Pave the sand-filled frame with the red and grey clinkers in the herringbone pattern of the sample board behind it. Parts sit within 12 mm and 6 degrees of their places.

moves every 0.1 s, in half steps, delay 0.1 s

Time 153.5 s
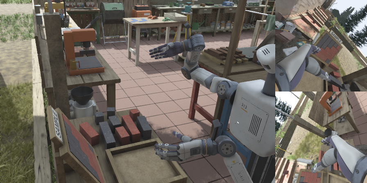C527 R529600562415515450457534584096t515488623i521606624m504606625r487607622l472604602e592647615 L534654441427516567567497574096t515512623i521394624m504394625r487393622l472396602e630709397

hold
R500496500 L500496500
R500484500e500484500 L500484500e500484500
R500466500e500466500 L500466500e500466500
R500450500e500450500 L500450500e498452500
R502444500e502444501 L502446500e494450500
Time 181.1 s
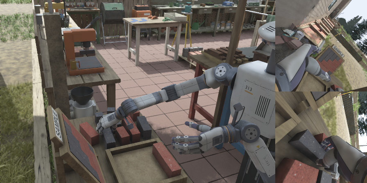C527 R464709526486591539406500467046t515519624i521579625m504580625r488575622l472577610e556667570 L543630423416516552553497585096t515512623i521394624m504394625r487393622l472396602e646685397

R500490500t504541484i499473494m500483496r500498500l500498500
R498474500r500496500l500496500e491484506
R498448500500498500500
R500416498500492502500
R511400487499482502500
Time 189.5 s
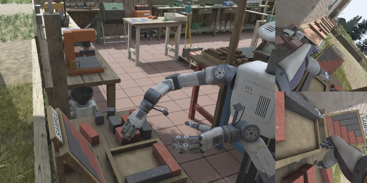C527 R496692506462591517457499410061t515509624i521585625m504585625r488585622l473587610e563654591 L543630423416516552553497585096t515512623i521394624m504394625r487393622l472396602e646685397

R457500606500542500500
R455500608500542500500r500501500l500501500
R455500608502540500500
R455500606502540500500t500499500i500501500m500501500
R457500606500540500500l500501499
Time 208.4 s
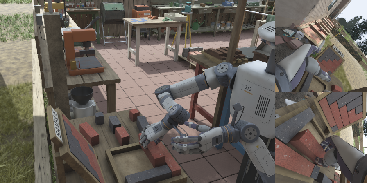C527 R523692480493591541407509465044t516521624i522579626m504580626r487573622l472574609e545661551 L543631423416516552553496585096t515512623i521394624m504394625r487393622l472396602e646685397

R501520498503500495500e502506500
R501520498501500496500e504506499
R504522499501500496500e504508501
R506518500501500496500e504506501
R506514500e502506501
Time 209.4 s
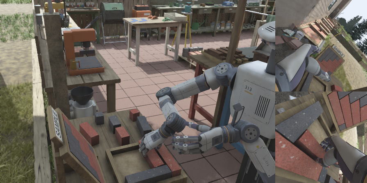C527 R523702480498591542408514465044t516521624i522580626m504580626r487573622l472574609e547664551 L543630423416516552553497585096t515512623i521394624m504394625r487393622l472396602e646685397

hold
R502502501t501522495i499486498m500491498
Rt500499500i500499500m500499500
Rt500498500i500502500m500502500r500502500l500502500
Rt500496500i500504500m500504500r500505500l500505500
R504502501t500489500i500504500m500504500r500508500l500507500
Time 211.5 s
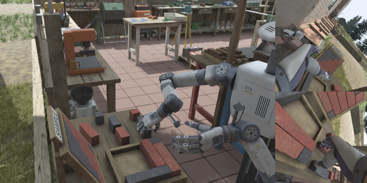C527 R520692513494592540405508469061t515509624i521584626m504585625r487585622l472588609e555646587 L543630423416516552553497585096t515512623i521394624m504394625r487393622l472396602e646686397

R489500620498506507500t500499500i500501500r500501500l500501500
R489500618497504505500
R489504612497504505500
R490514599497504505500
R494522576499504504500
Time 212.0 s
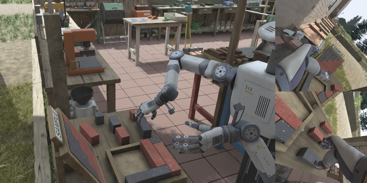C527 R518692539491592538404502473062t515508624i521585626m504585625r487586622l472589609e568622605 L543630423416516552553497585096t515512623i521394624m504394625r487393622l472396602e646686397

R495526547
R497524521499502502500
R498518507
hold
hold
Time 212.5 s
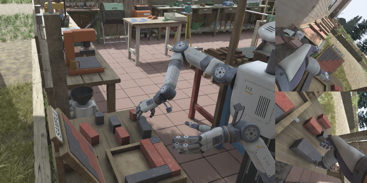C527 R517698550490592537403500475062t515508624i521585626m504585625r487586622l472589609e572613607 L543630423416516552553497585096t515512623i521394624m504394625r487393622l472396602e646686397

hold
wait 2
R498502500
R498504500
hold
hold
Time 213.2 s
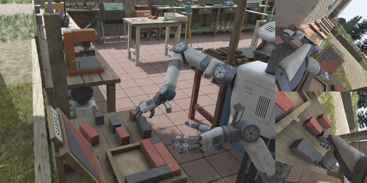C527 R517698550490592537403499475062t515508624i521585626m504585625r487586622l472589609e572613607 L543630423416516552553497585096t515512623i521394624m504394625r487393622l472396602e646686397

hold
R500512500
R500528500
R500540500
R500540500
R500532500
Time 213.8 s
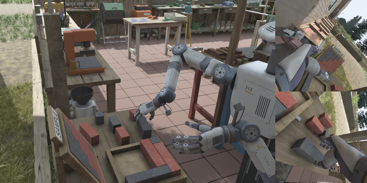C527 R517704550490592537403500475062t515508624i521585626m504585625r487586622l472589609e570617607 L543630423416516552553497585096t515512623i521394624m504394625r487393622l472396602e646686397

R500524500t500501500i500501500r500498500l500497500
R500514500t500507500i500498500m500498500
R500510500t500502500
Rt500509500i500496500m500497500
Rt500498500i500499500m500499500
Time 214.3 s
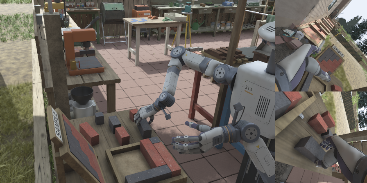C527 R517709551490592537403500475057t515512624i521584626m504584625r487584622l472586609e570620606 L543630423416516552553497585096t515512623i521394624m504394625r487393622l472396602e646686397

Rt500498500
Rt500499500i500489500m500488500r500488500l500488500
Rt500499500
Ri500489500m500489500r500488499l500489500
R502500500t500511499i500497499m500500499r500498499l500499500
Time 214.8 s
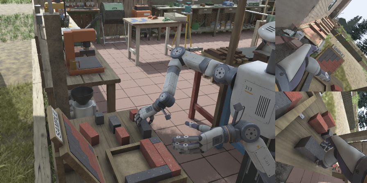C527 R516709550490592537403499475048t515512624i521575626m504575626r487574622l472575609e570620606 L543630423416516552553497585096t515512623i521394624m504394625r487393622l472396602e646686397

R504500499501502498500t502528495i499490497m500497498
Rt504542488i499481494m500492496
R502490500500500500500t504541486i499477493m500488495
R500472500t504543485i499472492m500483495r500496500l500497500
R498444499500496500500l500496500
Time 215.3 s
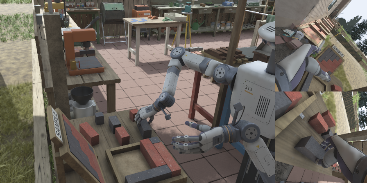C527 R517709551491592537403500475044t515518624i521577625m504577625r487573621l472575610e570620606 L543630423416516552553497585096t515512623i521394624m504394625r487393622l472396602e646686397

R499416494500490502500t503542484m500482495r501493499
R504402483500480502500t502543484m501484496
R502406467500468502500
R499424449500462500500t500543484
R495442433500458500500t499541486i500474493m500486496
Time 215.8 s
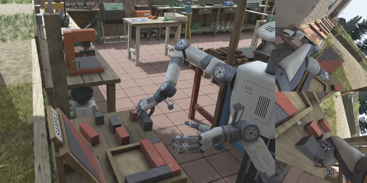C527 R517692548486592536407500463044t518517625i520576625m504575626r487570621l473571610e574608608 L543630423416516552553497585096t515512623i521394624m504394625r487393622l472396602e646686397

R494456421500458500500t499539487i500475494m500487496r500496499
R495466417500458500500t498538488i500476494
R496474412498458500500t498537488i500477494
R497482414498460500500t497535489i500478494m501488496
R496486412500458500500t497534490i500479495
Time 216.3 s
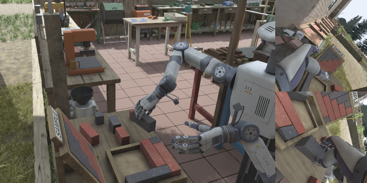C527 R514682526473592527429500429044t517517625i521575626m504575626r487571621l473571610e570617606 L543630423416516552552497585096t515512623i521394624m504394625r487393622l472396602e646686397

R494488413500458500500t497533491m500489497r500497499
R494490413500458500500i499480495e462570464
R494492413499458502500t498533491e462566456
R496494412499458502500t499533491i499481496e461558450
R496494412500458500500
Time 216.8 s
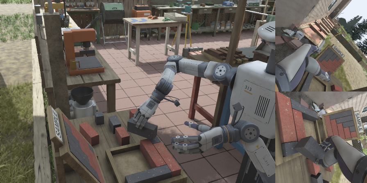C527 R512681504465592516459500409044t515516625i521575626m504575626r487571621l473571610e560636596 L543630423416516552552497585096t515512623i521394624m504394625r487393622l472396602e646685397

R494494413500458500500t500535490i500480495
R494492413500458500500
R497494414498458500500
R495492415499460502500
R495494415500460502500
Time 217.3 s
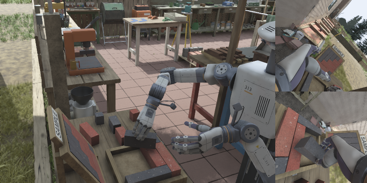C527 R510681481462593502495500400044t515516625i522575626m504575626r487571621l473571610e550647580 L543630423416516552552496585096t515512623i521394624m504394625r487393622l472396602e646685397

R495492415500458500500
R495492417500458500500
R495492425498462500500
R497492439499470502500
R498492459499480502500
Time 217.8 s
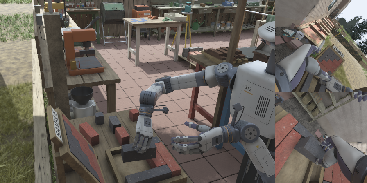C527 R508681460464593489529500404044t515516625i522575626m504575626r487571621l473571610e543652561 L543631423416516552552496585096t515512623i521394624m504394625r487393622l472396602e646685397

R500492477500488500500
R501492489500494500500
R503492495
hold
R502492500
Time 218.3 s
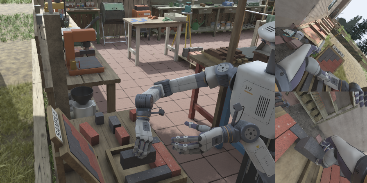C527 R507681455465592486537500407044t515516625i522575626m504575626r487571621l473571610e542653557 L543630423416516552553496585096t515512623i521394624m504394625r487393622l472396602e646685397

hold
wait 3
R505490503
R507490502
hold
hold
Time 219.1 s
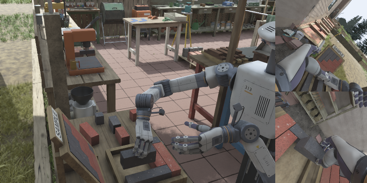C527 R507681455464592486536500407044t515516625i522575626m504575626r487571621l473571610e542653557 L543630423416516552553497585096t515512623i521394624m504394625r487393622l472396602e646685397

hold
R499508504493498498500
R498524509488498495500
R500536515486500495500
R505536513486500495500
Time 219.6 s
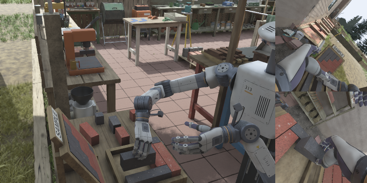C527 R507685456467592481537495407044t515516625i522575626m504575626r487571621l473571610e543654559 L543631423416516552553496585096t515512623i521394624m504394625r487393622l472396602e646685397

R507532511489500497500
R504528507491500496500
R501522506491500498500
R501522506493500498500
R501522506493500498500
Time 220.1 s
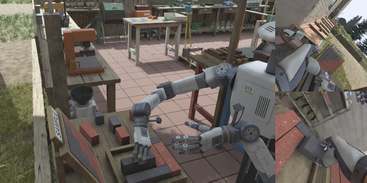C527 R507695457470591473537485408044t515516625i522575626m504575626r487571621l473571610e548660564 L543631423416516552553496585096t515512623i521394624m504394625r487393622l472396602e646685397

R501524504491500496500
R502522501491500496500
R504520499
R503514497
R504510499498500500500e500502500
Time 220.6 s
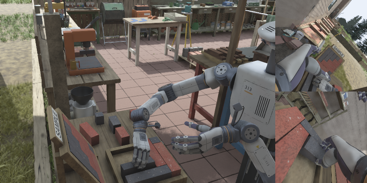C527 R507701458472591468536479409044t515516625i522575626m504575626r487571621l473571610e550663564 L543631423416516552553497585096t515512623i521394624m504394625r487393622l472396602e646685397

Re500498502
R504496501
hold
hold
hold
R502500501t500518497i499490498m500494499r500498499
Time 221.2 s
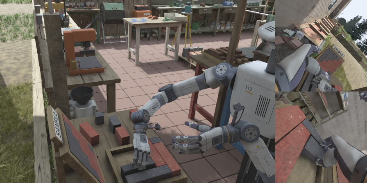C527 R508703457472590467536478409044t514516625i522575626m504575626r487571621l473571610e551664564 L543631423416516552553496585096t515512623i521394624m504394625r487393622l472396602e646685397

Rt501500500i500499500m500499500r500499500
R500500502t500498500i500502500m500502500r500502500l500502500
Rt500496500i500504500m500504500r500505500l500505500
Rt500495499i500506499m500506499r500508500l500510500
Rt500497499r500507500l500509500
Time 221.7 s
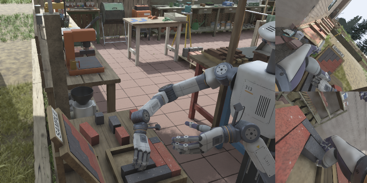C527 R508703457472590467536478409051t514513625i522577626m504579626r487575621l473575610e551664564 L543630423416516552553497585096t515512623i521394624m504394625r487393622l472396602e646685397

Rt500501500i499505500m500500499
Ri499505500
R502498500t501501500i499507500m499500500r500502500l500503500
R501494498i499508500m500501500
R501486498t500498500i499510500m500503500r500503500l500503500
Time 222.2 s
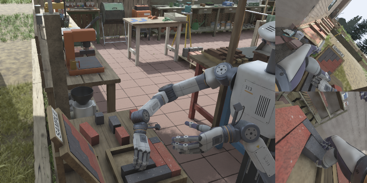C527 R507703458472590467536478409054t515512624i521580625m504581625r487581621l473584610e551664564 L543630423416516552553497585096t515512623i521394624m504394625r487393622l472396602e646685397

R501480498i500510500
R500472500500502500500
R496462507502508500500i501498500
R482458527502516501500i500495500r501501500l500501500
R466464554505526503500i500495500
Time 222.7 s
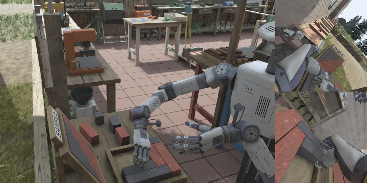C527 R507696458471590469533479408061t515510624i521588625m504584625r487583621l473586610e550662565 L543630423416516552553497585096t515512623i521394624m504394625r487393622l472396602e646685397

R451478576505534503500t500499500m500501500r500501500
R441490585505538503500
R436498589507540502500r500501500
R433500587507540502500
R429500586507540502500i500501500e509470537
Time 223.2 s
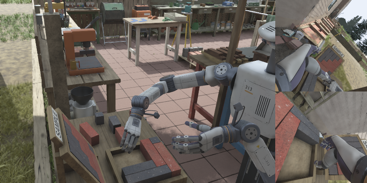C527 R493692478461591484504484401060t515509624i521584625m504584625r488585621l473587610e552655577 L543630423416516552553497585096t515512623i521394624m504394625r487393622l472396602e646685397

R429502586506540500500
R427500585506540500500t500499500m500501500r500501500l500501500
R426500583506540500500
R421500580508540500500
R420500576508540500500
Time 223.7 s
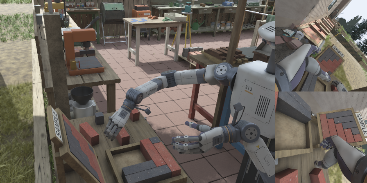C527 R475692501459591503469489405061t515509624i521585625m504585625r488586621l472588610e554649584 L543630423416516552553497585096t515512623i521394624m504394625r487393622l472396602e646685397

R416498575508540500500t500499500i500501500
R413500574508540498500
R412500570506540499500
R408502567506542499500
R409506558508538498500
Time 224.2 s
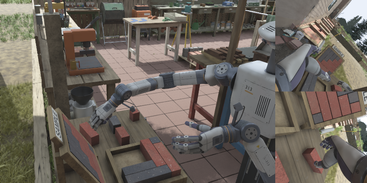C527 R451692522466591524436496424062t515508624i521586625m504585625r488586621l473588610e549650576 L543630423416516552552497585096t515512623i521394624m504394625r487393622l472396602e646685397

R415514548508534498500
R437522535506528499500
R464526520504518499500
R483522506502510500500
R492516502502506501500
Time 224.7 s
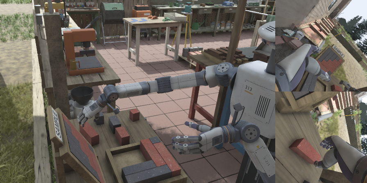C527 R438697531474591534421500439062t515508624i521586625m504585625r488586621l473588610e543650563 L543630423416516552552497585096t515512623i521394624m504394625r487393622l472396602e646685397

R498508499500504502500
R500504500
hold
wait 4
R498502499
hold
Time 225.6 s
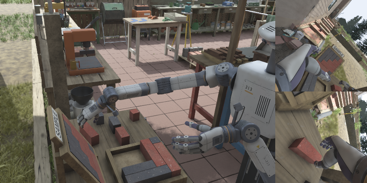C527 R437698530474590534420500440062t515508624i521586625m504585625r488586621l473588610e543651562 L543630423416516552553497585096t515512623i521394624m504394625r487393622l472396602e646685397

hold
hold
R502514500
R502528501
R502540501
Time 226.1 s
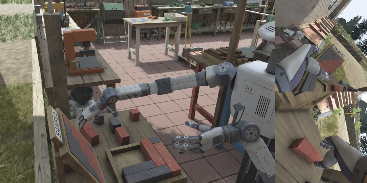C527 R437701530474590534420500440062t515508624i521586625m504585625r488586621l473588610e543652562 L543630423416516552553497585096t515512623i521394624m504394625r487393622l472396602e646685397

R500540502
R500534500
R500524500t500501500i500499500r500498500l500498500
R500514500t501507500i500496500m500498500
R500510500t500501500i500499500m501500500
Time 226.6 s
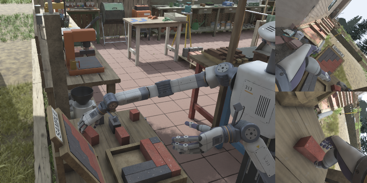C527 R437708530474590534420500440062t515509624i521585625m504585625r488585621l473586610e544654560 L543630423416516552553497585096t515512623i521394624m504394625r487393622l472396602e646685397

Rt501509500i500495500m500497500
Rt500499500i500499500m500499500
hold
Rt500499500i500489500m500489500r500488500l500489500
Rt500499500i500488500m500488500
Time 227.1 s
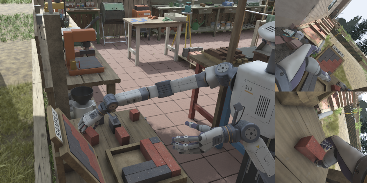C527 R437709530474590534420500440055t515512624i521582625m504583625r488584621l473585610e544655559 L543630423416516552553497585096t515512623i521394624m504394625r487393622l472396602e646685397

Ri500490500m500489500r500489500l500491499
Rt500511499i500498499m500501499r500499500l500499499
Rt502528495i500490498m500498498r500502500
Rt504542488i500481495m500493497l500502500
R500490500t504541487i499477494m500489497
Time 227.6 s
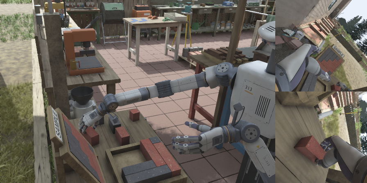C527 R438709531474590535420500440045t515518624i521577626m504577625r488574621l473576609e544655559 L543630423416516552553497585096t515512623i521394624m504394625r487393622l472396602e646685397

R500472498t504542485i499472492m501484496r500497500l500497500
R503444495500502500500i499471492m501483496r500495500l500495500
R514410488500506500500t502542484e495468528
R535388477500508500500
R559390462500508500500
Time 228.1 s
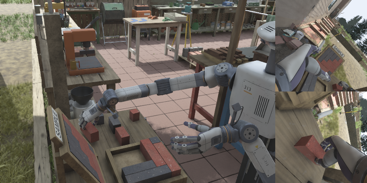C527 R440696529476590536418501443044t517518624i521576626m505577626r488569621l473572609e543650565 L542631423416517552553497585096t515512623i521394624m504394625r487393622l472396602e646685397

R578412449498508500500t501541485i499472492
R588438441500510500500t501540486i499473492m500485495
R597456434500510500500t500538487i499474493
R603470433500510500500t500537488m500486496
R605478432500510500500t500536488i499475493
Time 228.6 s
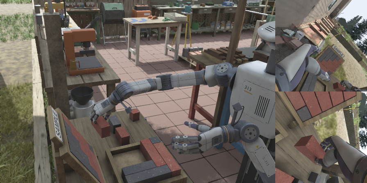C527 R461682514478590537414500449044t517518625i521576626m505577626r488569621l473572609e546649571 L542631423416516552553496585096t515512623i521394624m504394625r487393622l472396602e646685397

R604486430500510500500t500535489
R604490430500508498500i499476494
R604494430500508498500
R602494431500510500500t499534489e493520463
R602494431500510500500m500487496e490520453
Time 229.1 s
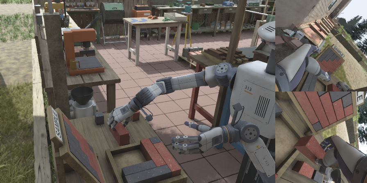C527 R487681498481590538410499456044t517518625i521576626m505576626r488569621l473572609e546654566 L543631423416516552553497585096t515512623i521394624m504394625r487393622l472396602e646685397

R599492434502508500500
R591492438501508498500
R574494450
R553494464500506498500t500536489m500486496
R532494480500504500500
